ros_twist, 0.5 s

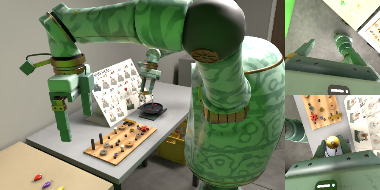R 368 -425 162, 19 37 -91, 89 -45 0, 43. L 390 372 401, 0 0 -100, 0 -100 0, 110. Base. Camera 148 848 670, 17 -91 -38, -98 -17 -4

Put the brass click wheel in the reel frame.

right_twist: {linear: {x: -0.046, y: -0.078, z: -0.006}, angular: {x: 0.00, y: 0.00, z: -0.02}}
right_gripper: {position: 0.033}
left_twist: {linear: {x: 0.000, y: 0.000, z: 0.000}, angular: {x: 0.00, y: 0.00, z: 0.00}}
left_gripper: {position: 0.110}
cmd_vel: {linear: {x: 0.000, y: 0.000}, angular: {z: 0.000}}
